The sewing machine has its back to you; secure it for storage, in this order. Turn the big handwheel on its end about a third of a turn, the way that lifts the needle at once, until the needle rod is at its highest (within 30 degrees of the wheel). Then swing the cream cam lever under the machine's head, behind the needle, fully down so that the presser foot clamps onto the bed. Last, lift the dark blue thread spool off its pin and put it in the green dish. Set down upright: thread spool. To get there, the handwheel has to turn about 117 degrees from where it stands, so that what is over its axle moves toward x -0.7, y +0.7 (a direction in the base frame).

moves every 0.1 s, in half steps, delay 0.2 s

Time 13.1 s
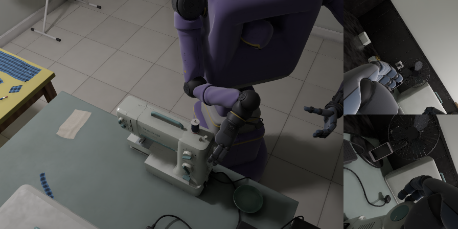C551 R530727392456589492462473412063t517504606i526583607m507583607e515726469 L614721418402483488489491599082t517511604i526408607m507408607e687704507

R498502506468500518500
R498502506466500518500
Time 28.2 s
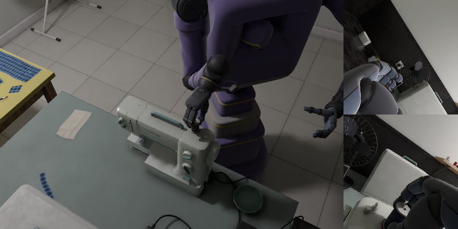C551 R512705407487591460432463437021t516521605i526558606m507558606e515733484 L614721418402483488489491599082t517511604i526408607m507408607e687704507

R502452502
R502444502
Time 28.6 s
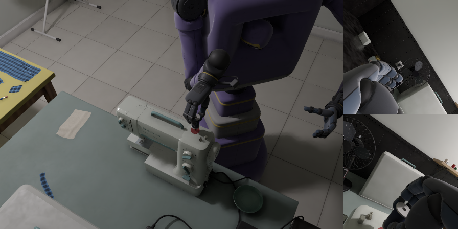C551 R512698407487591460432463437020t516521605i526557606m507557606e517731479 L614721418402483488489491599082t517511604i526408607m507408607e687704507

R500462502m500496499
R498478502t502512497
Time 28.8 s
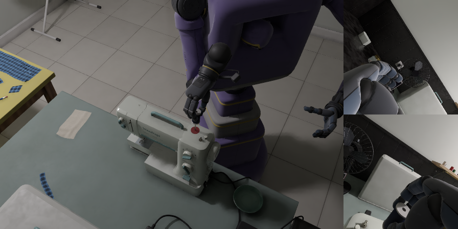C551 R513692407487591460432463437020t516520605i526556606m507556606e518728473 L614721418402483488489491599082t517511604i526408607m507408607e687704507

R498490502
hold
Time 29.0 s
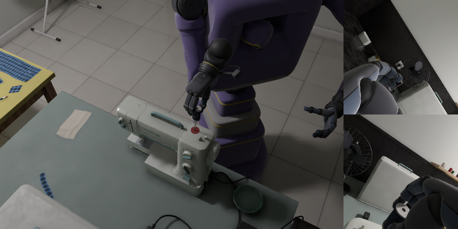C551 R513688407487591460432463437021t516520606i526556606m507556606e519726469 L614721418402483488489491599082t517511604i526408607m507408607e687704507

hold
R520502488500498500500
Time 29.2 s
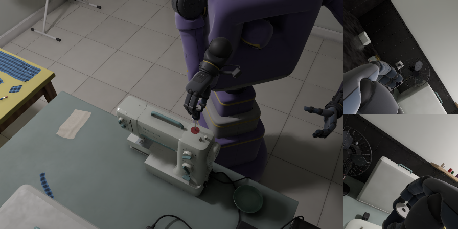C551 R513688407487591460432463437021t517520605i526556606m507556606e520725468 L614721418402483488489491599082t517511604i526408607m507408607e687704507

R544504472500494500500
R564506460500492500500e514488486
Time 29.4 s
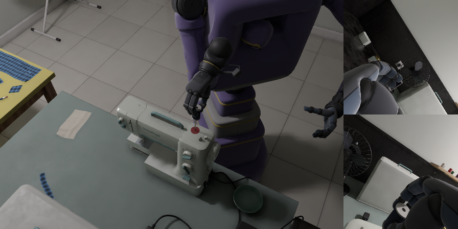C551 R513688407487591460432463437021t517520605i526556606m507556606e520725468 L614721418402483488489491599082t517511604i526408607m507408607e687704507

R576510453498490500500e506486480
R578524451498490500500t502513497i500492497e506490486
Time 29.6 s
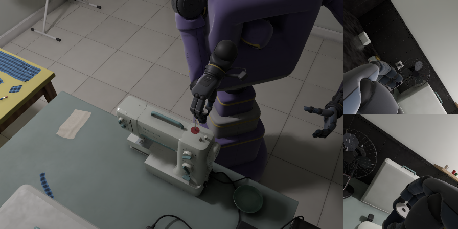C551 R521689401488591460434463435021t517520605i526556606m507556606e522724467 L614721418402483488489491599082t517511604i526408607m507408607e687704507

R574540453500488498500t503515496i500491496e506496496
R566554458500488498500t503517495i500490496m500495498e502504506
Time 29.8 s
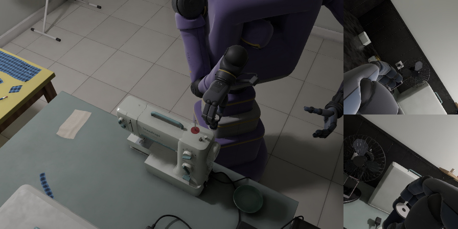C551 R528691397489591459436462433021t517520605i526556606m507556606e522723466 L614721418402483488489491599082t517511604i526408607m507408607e687704507

R558566462498488498500t503518495i500489496e494508512
R552576468498486500500e492512518
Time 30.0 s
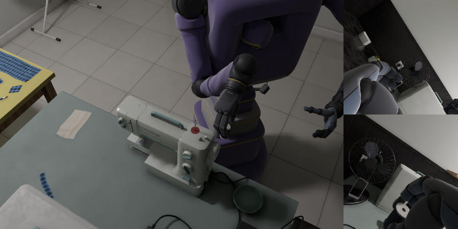C551 R536696392491591459439463430020t517520605i526556606m507556606e523723465 L614721418402483488489491599082t517511604i526408607m507408607e687704507

R546582472500486500500e494512520
R542586474500488498500
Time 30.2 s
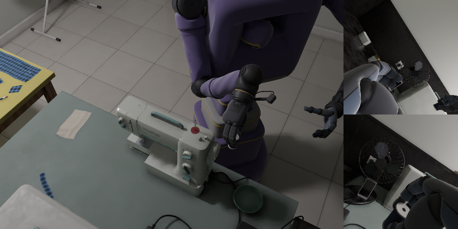C551 R542703387493591458442463427020t517520605i526556606m507556606e523724467 L614721418402483488489491599082t517511604i526408607m507408607e687704507

R540588474500488498500
R538588476498488500500
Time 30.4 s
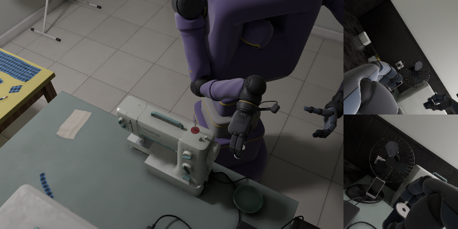C551 R547713384495591459446463425020t517520605i526556606m507556606e522725469 L614721418402483488489491599082t517511604i526408607m507408607e687704507

R536588478498488500500
R534590480500488500500
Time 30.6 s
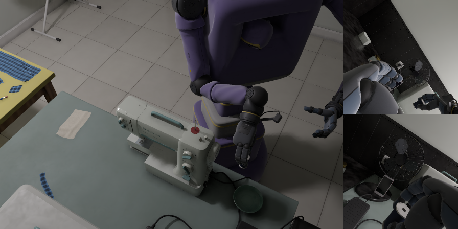C551 R552723381497591458449463422020t517520605i526556606m507556606e522726471 L614721418402483488489491599082t517511604i526408607m507408607e687704507

R530590480500490498500
R524594484500492498500
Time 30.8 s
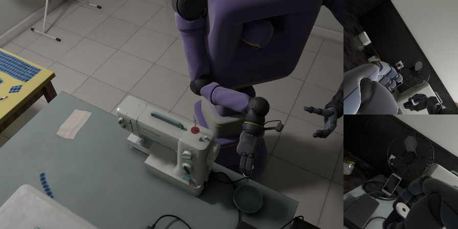C551 R557735377499591458454463420020t517520605i526556606m507556606e522727472 L614721418402483488489491599082t517511604i526408607m507408607e687704507

R518594490498494500500
R508592498
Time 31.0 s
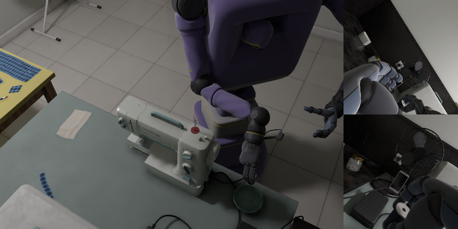C551 R560746375501591458456463418020t517520605i526556606m507556606e522727473 L614721418402483488489491599082t517511604i526408607m507408607e687704507

R502582502
R498562504
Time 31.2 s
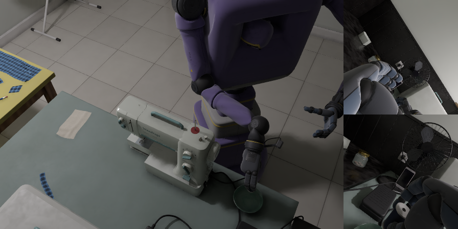C551 R561754374501591458457462418020t517520605i526556606m507556606e523727473 L614721418402483488489491599082t517511604i526408607m507408607e687704507

R498538502t502512497i500493498m500497499e494496488
R498518502e490496486
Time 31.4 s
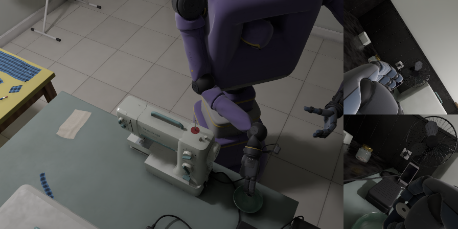C551 R562763374501591458457462418020t517520605i526556606m507556606e523727473 L614721418402483488489491599082t517511604i526408607m507408607e687704507

Re496496492
hold
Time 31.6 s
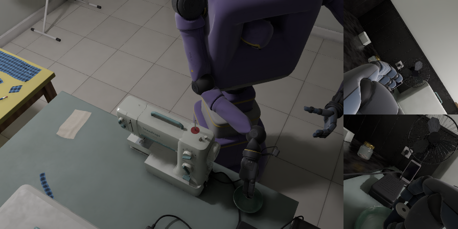C551 R562766374501591458457462418020t517520605i526556606m507556606e523727472 L614721418402483488489491599082t517511604i526408607m507408607e687704507

hold
hold
R498502500
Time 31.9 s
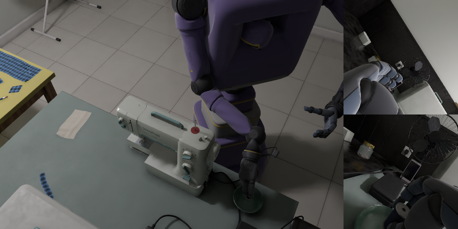C551 R562767374501591458457462418021t517520605i526557606m507557606e522727472 L614721418402483488489491599082t517511604i526408607m507408607e687704507

R500506498
R500506498
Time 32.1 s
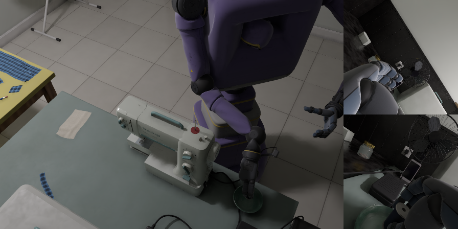C551 R561767374501591458457463418021t517520605i526557606m507557606e522726471 L614721418402483488489491599082t517511604i526408607m507408607e687704507

R498508498
R498508498
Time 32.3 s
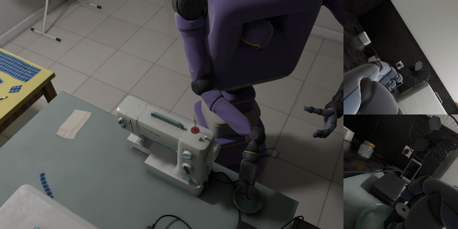C551 R562768374501591458457463418021t517520605i526557606m507557606e523726471 L614721418402483488489491599082t517511604i526408607m507408607e687704507

R500508500
R500508500
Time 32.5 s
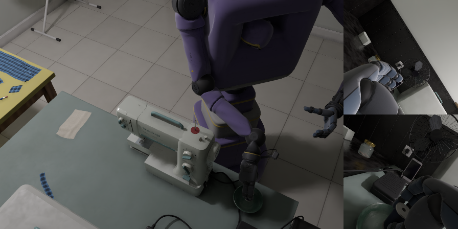C551 R562769373501591458457463418021t517520605i526557606m507557606e523726471 L614721418402483488489491599082t517511604i526408607m507408607e687704507

R498508500
R498508502
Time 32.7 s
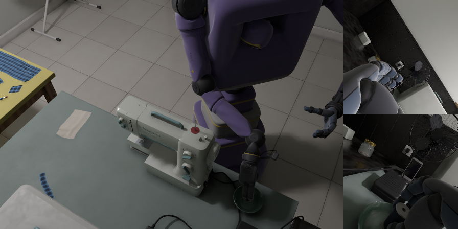C551 R562770373501591458457463418021t517520605i526557606m507557606e523726470 L614721418402483488489491599082t517511604i526408607m507408607e687704507

R498508502
R500508502
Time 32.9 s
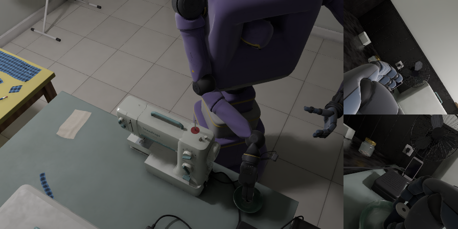C551 R562771373501591458457463418021t517520605i526557606m507557606e524725470 L614721418402483488489491599082t517511604i526408607m507408607e687704507

R500508502
R498508502e496494488
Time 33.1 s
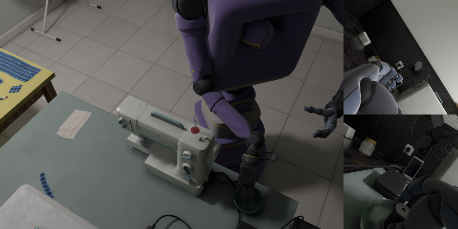C551 R562773373501591458457463418021t517520605i526557606m507557606e524725470 L614721418402483488489491599082t517511604i526408607m507408607e687704507

R498508502e492494484
R498498502t502513497e502498498
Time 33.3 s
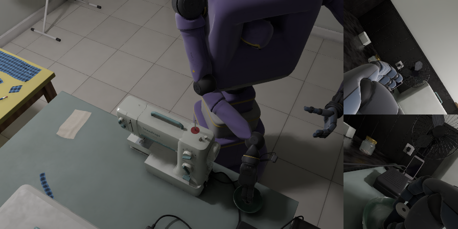C551 R562774373502591458457463418021t517520605i526557606m507557606e524725469 L614721418402483488489491599082t517511604i526408607m507408607e687704507

Rt502515497i500490497m500495499
hold
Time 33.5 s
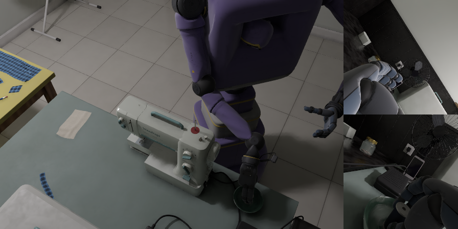C551 R562774373502591458457462418021t517521605i526557607m507557607e523725468 L614721418402483488489491599082t517511604i526408607m507408607e687704507

Rt502514496
hold
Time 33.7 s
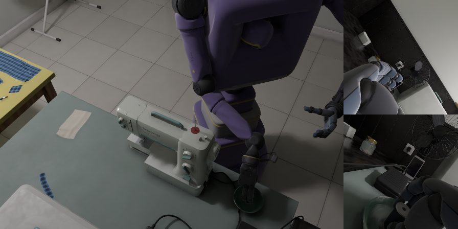C551 R562774373502591458457463418020t517521605i526557607m507557607e524725469 L614721418402483488489491599082t517511604i526408607m507408607e687704507

hold
hold
R496496502t501507499i500495499m500498500
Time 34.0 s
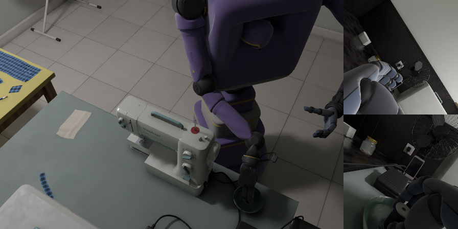C551 R562774373502591458457463418020t517521605i526557607m507557607e524725469 L614721418402483488489491599082t517511604i526408607m507408607e687704507

Rt500499500i500501500m500501500
Rt500498500i500502500m500502500
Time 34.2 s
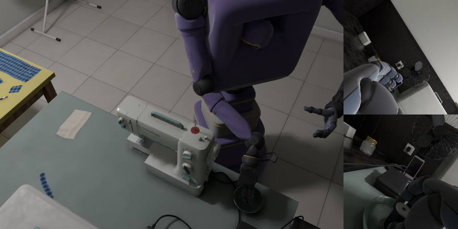C551 R562774373502591458457463418020t517521605i526557607m507557607e524725469 L614721418402483488489491599082t517511604i526408607m507408607e687704507

Rt500496500i500504500m500504500
Rt500489500i500513499m500513499
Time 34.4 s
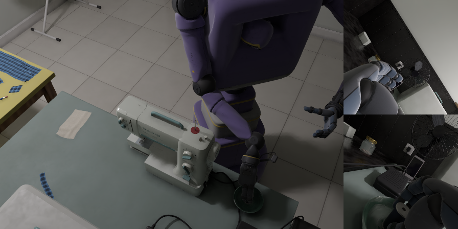C551 R562774373502591458457463418022t517520605i526558607m507558607e524725469 L614721418402483488489491599082t517511604i526408607m507408607e687704507

Rt500489500m500511499
Rt500494500i500508499
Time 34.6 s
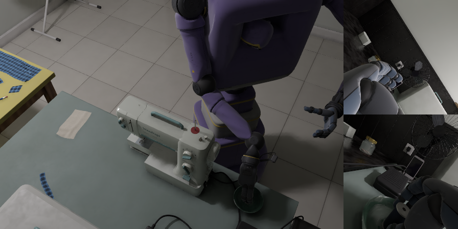C551 R562774373502591458457463418026t517518605i526560607m507560607e524725469 L614721418402483488489491599082t517511604i526408607m507408607e687704507

Rt500499500i500502500m500502500
hold
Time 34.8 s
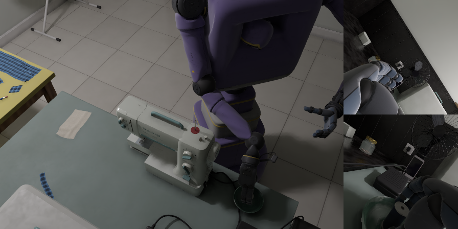C551 R562774373501591458457463418044t517510605i526570606m507570606e524725469 L614721418402483488489491599082t517511604i526408607m507408607e687704507

hold
R500490502
R500480502
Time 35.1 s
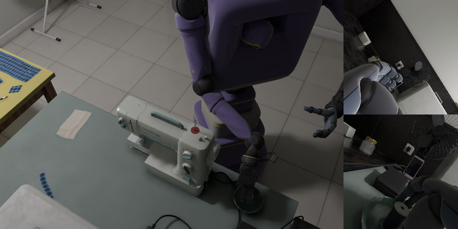C551 R562774373501591458457463418045t517510605i526570606m507570606e524725469 L614721418402483488489491599082t517511604i526408607m507408607e687704507

R498468502
R498456502
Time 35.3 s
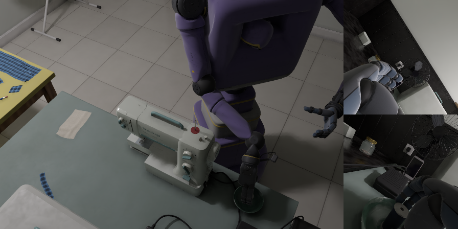C551 R562772373501591458457463418045t517510605i526570607m507570607e523725469 L614721418402483488489491599082t517511604i526408607m507408607e687704507

R500440504
R502422508
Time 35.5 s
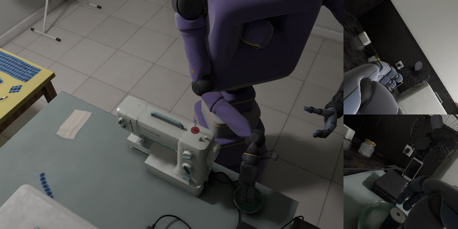C551 R562769373502591458457463418045t517510605i526570607m507570607e523725470 L614721418402483488489491599082t517511604i526408607m507408607e687704507

R504412516
R506412522
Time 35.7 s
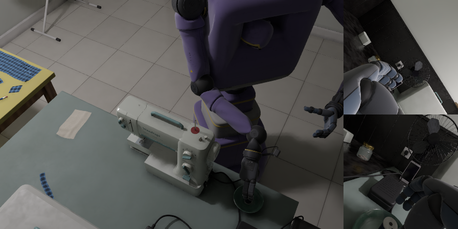C551 R562760374501591458457462418045t517510605i526570607m507570607e522727471 L614721418402483488489491599082t517511604i526408607m507408607e687704507

R508422522e498500500
R506436520
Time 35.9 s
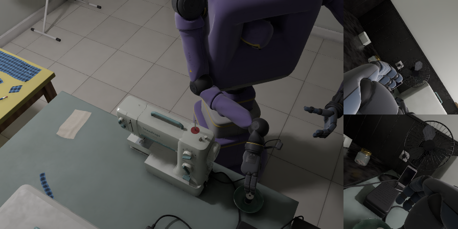C551 R562753376501591458457462418045t517510605i526570607m507570607e521727472 L614721418402483488489491599082t517511604i526408607m507408607e687704507

R502458512500500500500
R500482506
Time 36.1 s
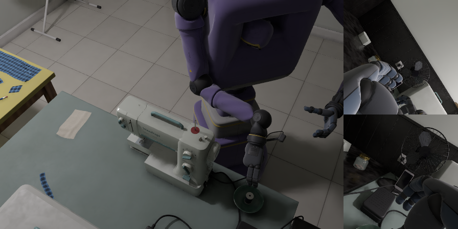C551 R563743378501591458457462418045t517510605i526570607m507570607e521727472 L614721418402483488489491599082t517511604i526408607m507408607e687704507

R500494502
hold
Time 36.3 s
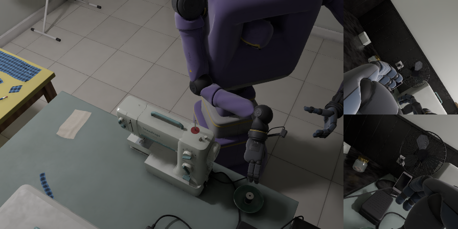C551 R564741379501591458457462418045t517510605i526570607m507570607e521727472 L614721418402483488489491599082t517511604i526408607m507408607e687704507

hold
hold
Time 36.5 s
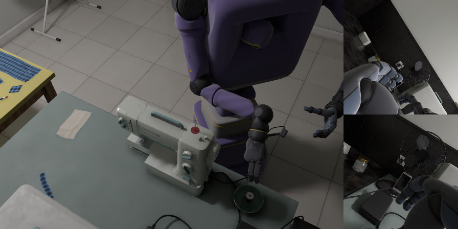C551 R564741379501591458457462418045t517510605i526570607m507570607e521727472 L614721418402483488489491599082t517511604i526408607m507408607e687704507

hold
hold
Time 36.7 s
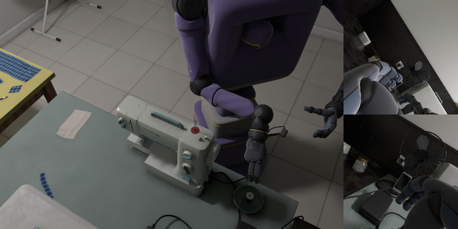C551 R564741379501591458457462418045t517510605i526570607m507570607e521727472 L614721418402483488489491599082t517511604i526408607m507408607e687704507

hold
hold
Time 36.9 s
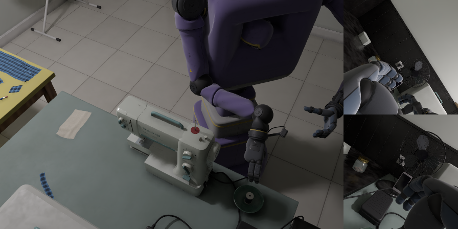C551 R564741379501591458457462418045t517510605i526570607m507570607e521727472 L614721418402483488489491599082t517511604i526408607m507408607e687704507

hold
hold
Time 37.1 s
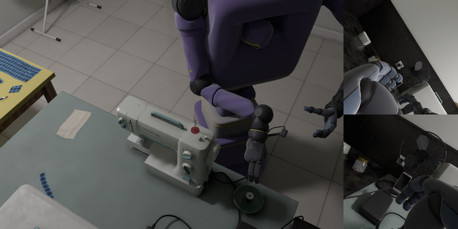C551 R564741379501591458457462418045t517510605i526570607m507570607e521727472 L614721418402483488489491599082t517511604i526408607m507408607e687704507

done
